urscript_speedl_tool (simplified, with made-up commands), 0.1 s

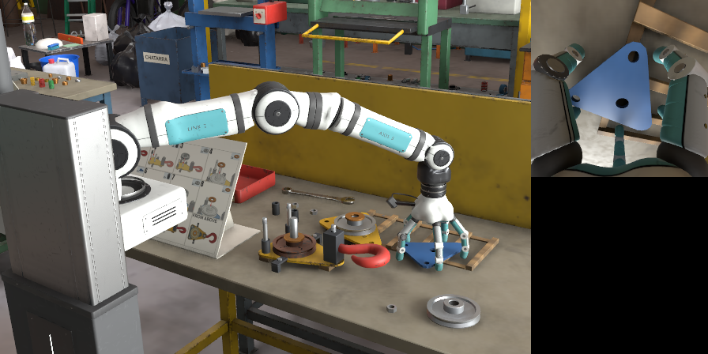R 373 813 1598, 0 100 0, 95 0 30, 142, tips 0 -84 145, 77 -24 146, 45 62 146, -45 62 146, -77 -23 146. Base. Camera 833, -1 35 94, 100 4 0

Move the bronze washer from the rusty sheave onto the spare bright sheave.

speedl(in_tool([0.000, 0.000, 0.000, 0.00, 0.00, 0.00]), a=5)
rq_move(38)
set_thumb([0.000, 0.019, 0.000])
set_index([0.011, -0.007, 0.004])
set_middle([0.000, 0.000, 0.000])
set_ring([0.010, -0.008, -0.003])
set_little([-0.011, -0.008, -0.001])
set_base([0.000, 0.000, 0.00])
